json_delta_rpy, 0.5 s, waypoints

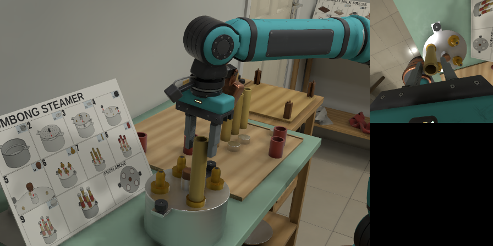R 410 584 1059, 0 0 -100, 99 -12 0, 46. Camera -23 1442 1514, 45 -81 -39, -86 -51 7

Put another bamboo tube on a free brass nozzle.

{"arm": {"position": {"x": 6.9, "y": -18.4, "z": 43.2}}}
